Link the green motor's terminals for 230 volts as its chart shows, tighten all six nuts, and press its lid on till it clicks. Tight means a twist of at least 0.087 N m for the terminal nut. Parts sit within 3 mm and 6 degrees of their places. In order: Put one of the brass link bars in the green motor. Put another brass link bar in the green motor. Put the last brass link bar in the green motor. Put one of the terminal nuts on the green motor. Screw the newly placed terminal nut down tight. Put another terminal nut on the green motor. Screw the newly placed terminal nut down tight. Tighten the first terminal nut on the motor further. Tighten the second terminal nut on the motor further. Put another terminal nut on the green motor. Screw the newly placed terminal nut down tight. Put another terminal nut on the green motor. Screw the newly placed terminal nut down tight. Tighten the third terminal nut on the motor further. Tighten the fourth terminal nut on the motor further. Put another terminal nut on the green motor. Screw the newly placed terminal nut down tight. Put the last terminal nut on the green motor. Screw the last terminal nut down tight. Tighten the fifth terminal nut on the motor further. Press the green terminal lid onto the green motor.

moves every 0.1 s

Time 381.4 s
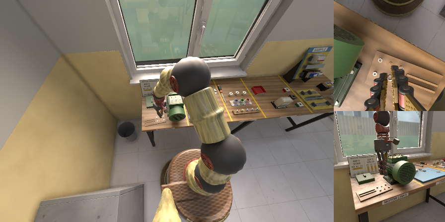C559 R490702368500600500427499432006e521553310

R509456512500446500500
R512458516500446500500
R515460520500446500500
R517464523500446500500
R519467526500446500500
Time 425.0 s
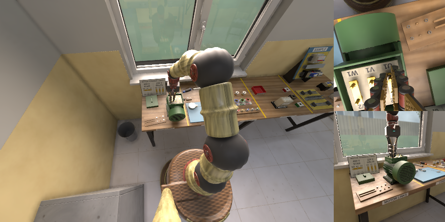C559 R514684393500600500400500506006e535549314

R501498499500514500500
R501498499500516500500
R501498499500515500500
R501498500500512500500
R501498500500509500500
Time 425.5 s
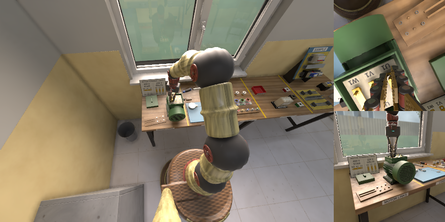C559 R514684393500600500404500528006e535549314

hold
R501498500500502500500
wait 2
R501498500500500500510
R501498500501500500508
hold
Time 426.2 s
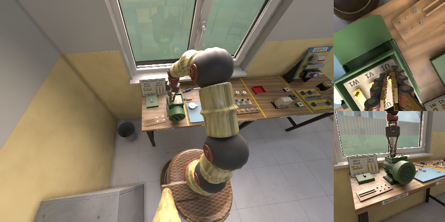C559 R514684393500600500405500532006e535549314

hold
hold
R501499500500500500500
hold
hold
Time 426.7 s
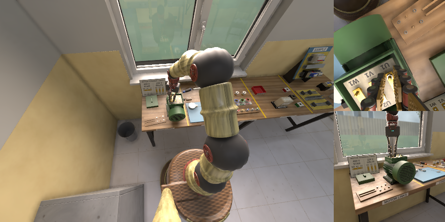C559 R514684393500600500405500532014e534549314

hold
hold
R501499498
R501499498500500500486
hold
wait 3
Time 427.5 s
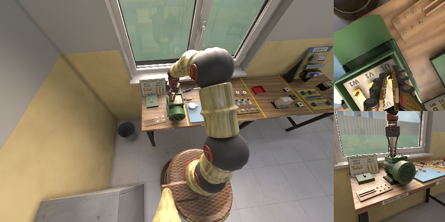C559 R514684393500600500405500532008e534549314

hold
R501498500
hold
hold
hold
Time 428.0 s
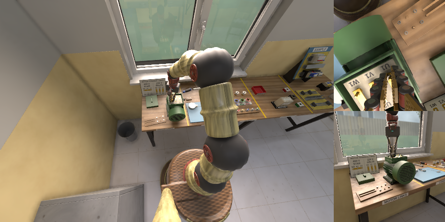C559 R514684393500600500405500532006e534549314

R501498500500509500500
R501498499500518500500
R501498499501520500500
R501498499501518500500
R501498500500515500500
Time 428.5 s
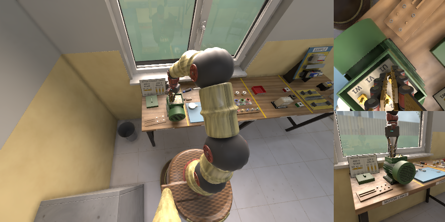C559 R514684393500600500416500554006e534549314

R501498500500511500500
R501498500500507501500
hold
hold
R501498500501514500500
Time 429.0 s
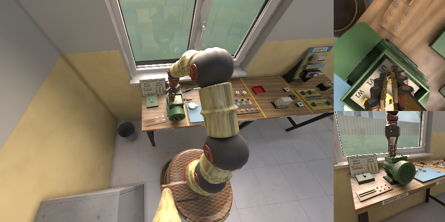C559 R514684393500600499422500563006e534549314

R501498499501525500500
R501498500500520500500
R501498500500508500500
hold
hold
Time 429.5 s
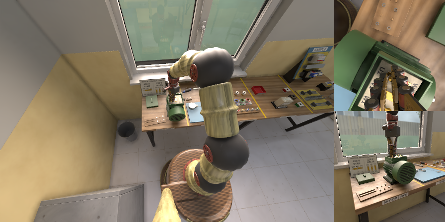C559 R514684393500600499439500580006e535549314

R501498500501514500500
R501498499501525500500
R501498500501520500500
hold
R501498500500502500500
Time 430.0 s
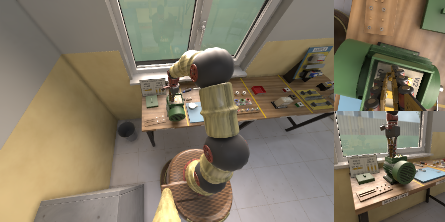C559 R514684393500600500460500592006e535549314

hold
hold
R501498500501514500500
R501498499501525500500
R501498500501520500500
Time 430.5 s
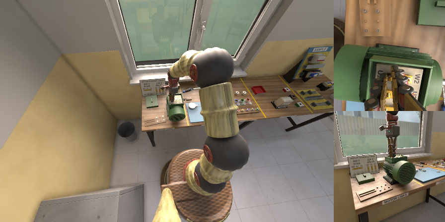C559 R514684393500600500477500597006e535549314

hold
R501498500500502500500
hold
hold
R501498500501500500510
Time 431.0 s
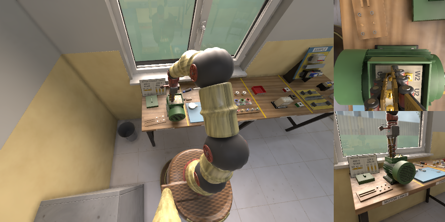C559 R514684393500600499484501599006e534549314

R501498500501500500507
hold
hold
hold
hold
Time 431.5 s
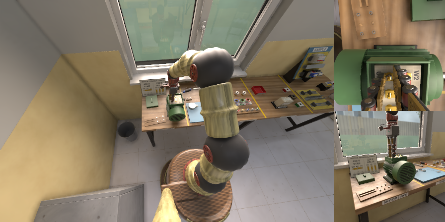C559 R514684393500600500484500599013e534549314

hold
hold
hold
hold
R501499498
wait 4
R501499499500500500486
hold
hold
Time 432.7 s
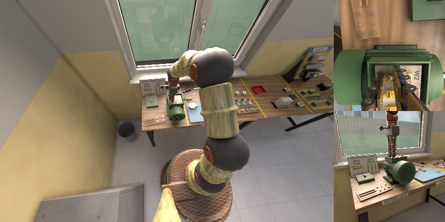C559 R514684393500600501484500599013e534548313

hold
hold
R501498499
hold
hold
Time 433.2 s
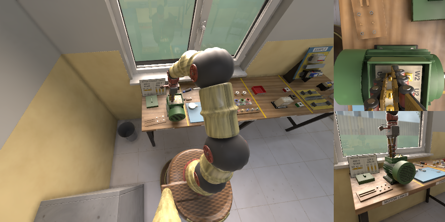C559 R514684393500600500484500599007e534549313

hold
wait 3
R501497500
hold
hold
R501497500500507500500
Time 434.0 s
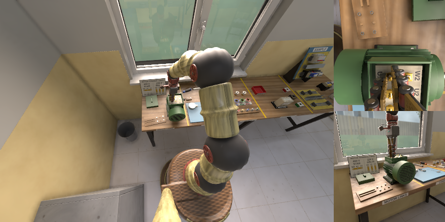C559 R514684393500600500484500599006e534549314

R501497500500514500500
R501497500500516500500
R501497500501514501500
hold
R501497500501503500500
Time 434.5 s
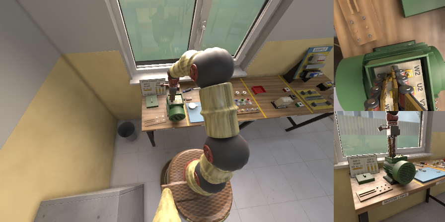C559 R514684393500600500504500600007e534549314

hold
hold
R501497500501509500500
R501497500500516500500
R501497500500518500500
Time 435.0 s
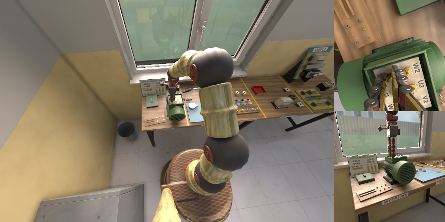C559 R514684393500600500514500599007e534549314

R501497500501516500500
R501497500501510500500
hold
hold
R501497500501501500510
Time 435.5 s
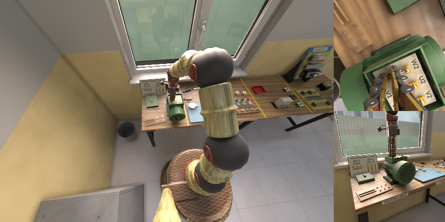C559 R514684393500600500529500596007e534549314

R501497500501501500506
hold
hold
R502499498
hold
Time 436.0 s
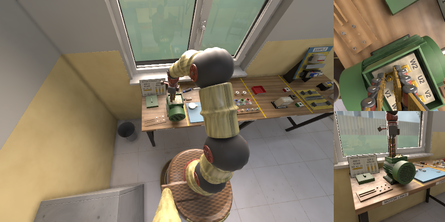C559 R514684393500600500529500596014e534549313

hold
hold
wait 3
R501494499
R501489499
R501487499
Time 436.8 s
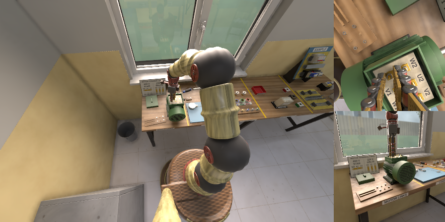C559 R514681393500600500529499596014e535548312

R501488499500497500500
R501492500500486500500
R501495502500474501500
R501498504499464501500
R501498506500459500500
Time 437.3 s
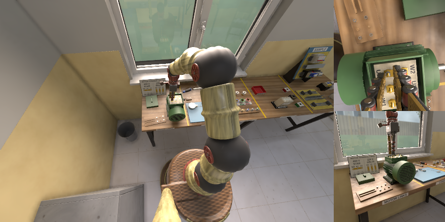C559 R514679394500600500489500599014e535547312

R500499508500455500500
R500499508500453501500
R500499509500452501500
R501498509500452501500
R501498507500453500500
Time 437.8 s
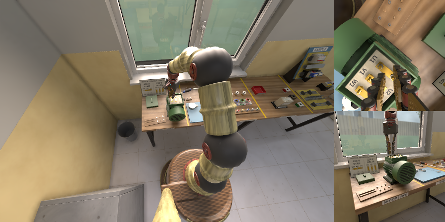C559 R513679399500600500424500565014e534549315

R501498506501456500500
R500499505501460501500
R501499503500466501500
R501499500500480500500
hold
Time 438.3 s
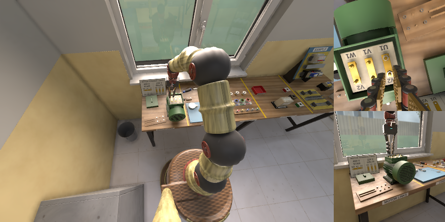C559 R513679401500600500400500506014e534550317

hold
R501498499500500500500
hold
hold
R502503499
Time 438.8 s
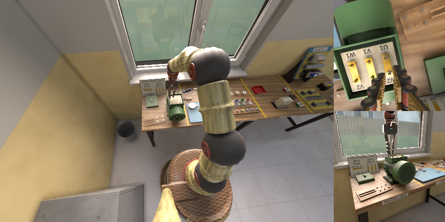C559 R513679401500600500400500506014e534550317

R502507499500499500500
R501509498
R501507499
R501504499
R501502499501500501486
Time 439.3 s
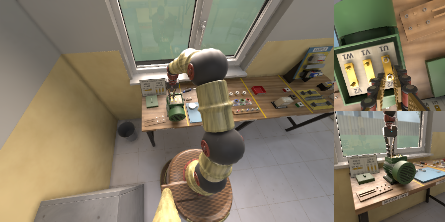C559 R513683401500600499400500505014e534552319

hold
R501499498500500500500
hold
R501499499
hold
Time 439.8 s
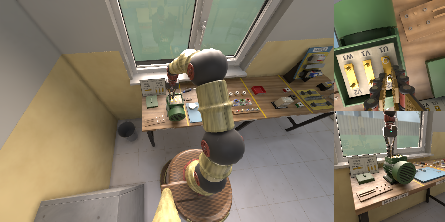C559 R513684401500600500400500505008e534552319

hold
hold
hold
hold
hold
hold
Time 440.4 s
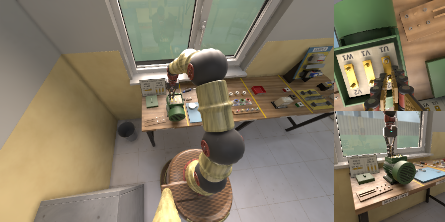C559 R513684401500600500400500505006e534552319

R501498500501509500500
R501498500500517500500
R501498500500519500500
R501498500500517500500
R501498500501515500500
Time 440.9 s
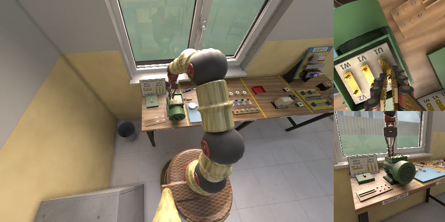C559 R513684401500600499404500528006e534552319

R501498500501512500500
hold
hold
hold
R501498500500516500500
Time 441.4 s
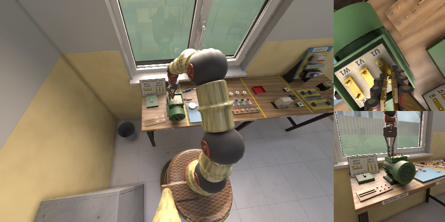C559 R513684401500600500408500538006e534552319

R501498500500529500500
R501498500501524500500
hold
R501498500
hold
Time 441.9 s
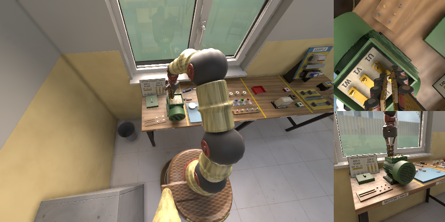C559 R513684401500600500422500562006e534552319

R501498500500503500500
R501498500500516500500
R501498500501527500500
R501498500501522500500
R501498500501510500500
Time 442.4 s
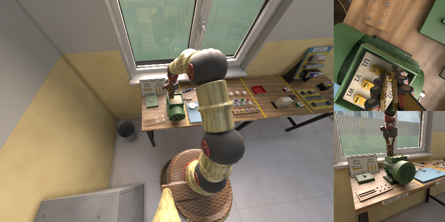C559 R513684401500600500440500580006e534552319

hold
hold
R501498500500516500500
R501498500500529500500
R501498500501524500500
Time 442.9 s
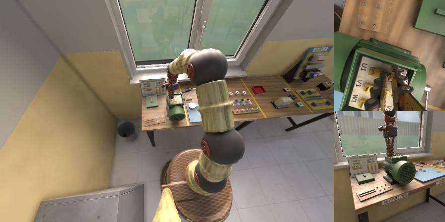C559 R513684401500600499459501591006e534552319

hold
R501498500
hold
R501498500500503500500
R501498500500516500500
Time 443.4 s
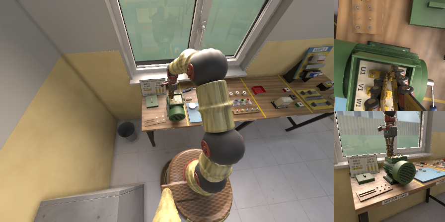C559 R513684401500600500467500595006e533552319

R501498500500528500500
R501498500501523500500
hold
hold
hold
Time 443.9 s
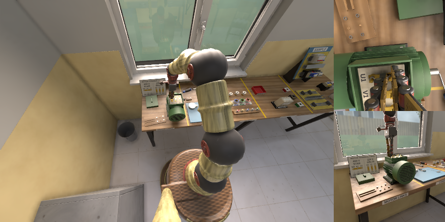C559 R513684401500600500493500600006e533552319

R501498500500517500500
R501498500500529500500
R501498500500524500500
hold
hold
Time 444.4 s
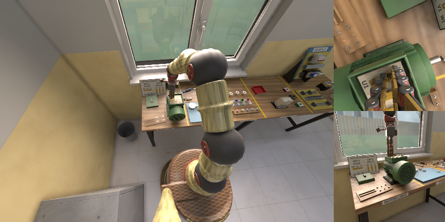C559 R513684401500600499521500598006e534552319

hold
R501498500501517500500
R501498500501529500500
R501498500501524500500
hold
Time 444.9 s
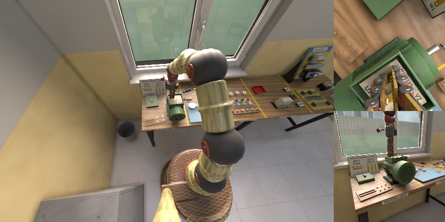C559 R513684401500600500545500589006e534552319

hold
hold
R501498500500512500500
R501498500500521500500
R501498500501517500500
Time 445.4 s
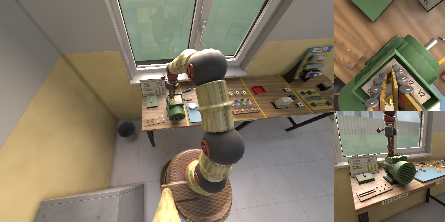C559 R513684401500600499556500583007e533552319

hold
hold
hold
R501498499500501500510
R501498499500501500507
hold
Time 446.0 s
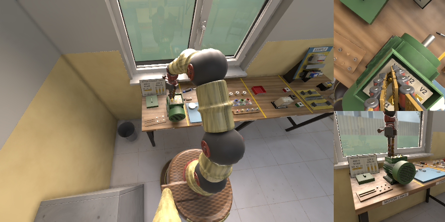C559 R513684400500600500564500577007e533552319

hold
hold
hold
R502499499
hold
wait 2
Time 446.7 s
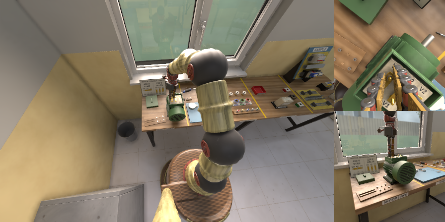C559 R513684401500600500564500577014e534552319

R501494499
R501490499
R501486499
R501487498500498500500
R501491497500489500500
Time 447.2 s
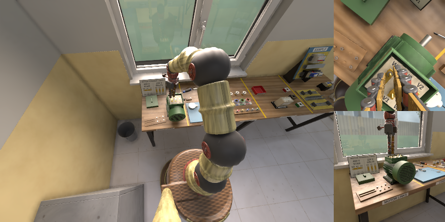C559 R513679400500600500562500578014e534550317

R502496494500480500500
R502498490500472500500
R503498487500468501500
R503498486500467501500
R504499486500468500500
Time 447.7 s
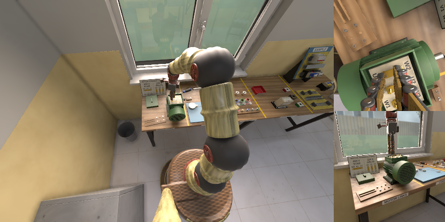C559 R514679395500600500514500599014e535548313

R503498489500470500500
R502498492500474500500
R501499496500484500500
hold
hold
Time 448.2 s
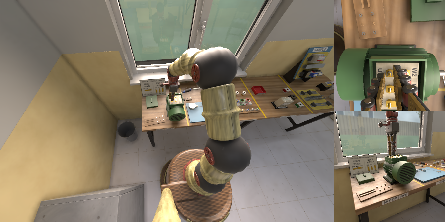C559 R514679393500600500484500599014e535547311

hold
R502502499500502501500
R502506499500503501500
R502508498
R501506499500501500500
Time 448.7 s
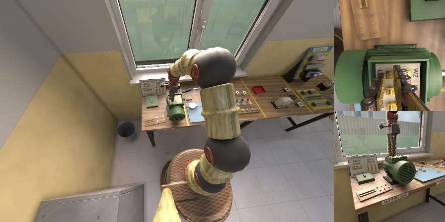C559 R514682393500600500486500599014e535548312

R501504499
R501502499500501500486
R501501499
hold
hold
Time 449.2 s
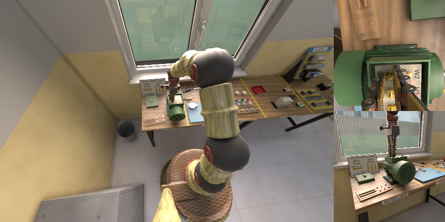C559 R514684393500600500488500599010e535549313

hold
hold
hold
hold
hold
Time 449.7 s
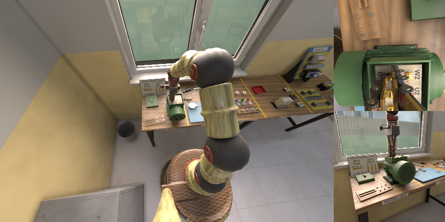C559 R514684393500600500487500599007e535549314

hold
R501498500501509500500
R501498500501519500500
R501498500500522500500
R501498500500521500500
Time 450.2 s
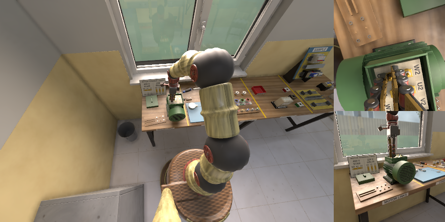C559 R514684393500600500506500600007e535549314

R501498500500517499500
R501498500501513499500
R501498500501508500500
hold
hold
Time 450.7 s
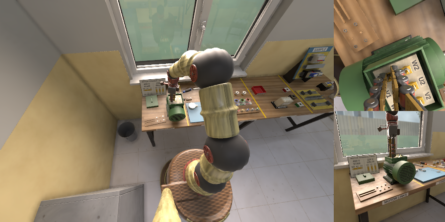C559 R514684393500600500524500597007e534549314

R502498500500501500510
R502498500500501500506
hold
hold
hold
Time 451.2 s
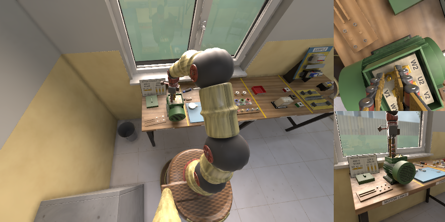C559 R514684393500600500525500597017e535549314

hold
hold
hold
hold
R501488498
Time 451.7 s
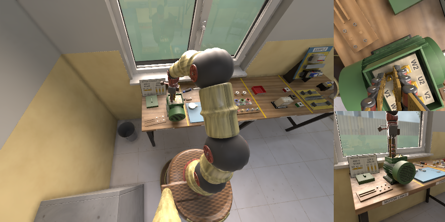C559 R514684393500600500525500597014e534549314

R499478497500498500500
R488475493501489501503
R476481485500478500500
R465493481500465500500
R460507479500455500500
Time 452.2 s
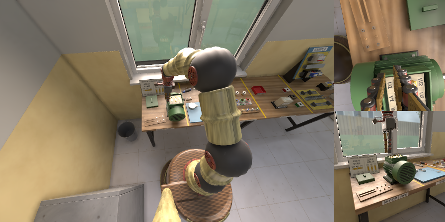C559 R503676387500600500488500599016e532545307

R461519479499450501500
R464524480499449501500
R468529481500448501500
R471533482500448501500
R476537484500449501500
